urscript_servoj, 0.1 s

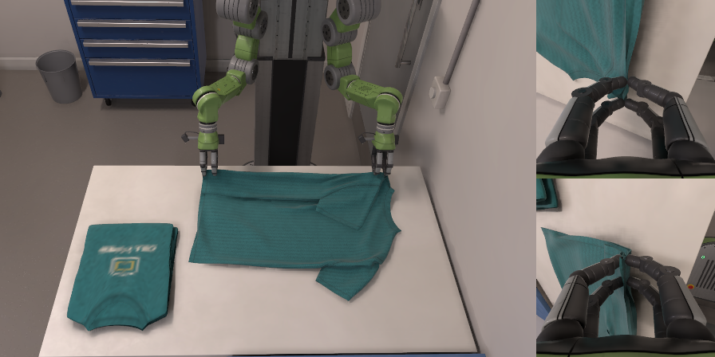R joints 23 -40 50 101 155 107 -55, 421 -297 71, 42 0 -91, -91 0 -42, 1, tips 18 -10 145, 18 7 144, -18 8 144, -18 -8 145. L joints 23 -32 37 110 153 112 122, 420 300 71, 42 0 -91, -91 0 -42, 0, tips 19 9 144, 18 -6 143, -18 -8 144, -18 6 143. Torso joints 725. Base. Camera 1568 -157 1336, -66 4 -75, 2 100 3
servoj([0.3982, -0.6950, 0.8758, 1.7587, 2.7112, 1.8663, -0.9641]) # right
rq_move(254) # right
set_thumb([0.018, -0.010, 0.145]) # right
set_index([0.018, 0.007, 0.144]) # right
set_middle([-0.018, 0.008, 0.144]) # right
set_ring([-0.018, -0.008, 0.145]) # right
servoj([0.4065, -0.5530, 0.6459, 1.9121, 2.6656, 1.9553, 2.1366]) # left
rq_move(255) # left
set_thumb([0.019, 0.009, 0.144]) # left
set_index([0.018, -0.006, 0.143]) # left
set_middle([-0.018, -0.008, 0.144]) # left
set_ring([-0.018, 0.006, 0.143]) # left
set_torso([0.725])
set_base([0.000, 0.000, 0.0000])

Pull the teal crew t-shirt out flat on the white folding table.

servoj([0.4054, -0.7075, 0.8546, 1.7629, 2.7229, 1.8391, -0.9626]) # right
rq_move(255) # right
set_thumb([0.018, 0.022, 0.124]) # right
set_index([0.018, -0.033, 0.113]) # right
set_middle([-0.018, -0.034, 0.112]) # right
set_ring([-0.018, 0.034, 0.112]) # right
servoj([0.4147, -0.5663, 0.6250, 1.9153, 2.6801, 1.9261, 2.1391]) # left
set_thumb([0.018, -0.020, 0.125]) # left
set_index([0.018, 0.033, 0.113]) # left
set_middle([-0.018, 0.033, 0.113]) # left
set_ring([-0.018, -0.033, 0.113]) # left
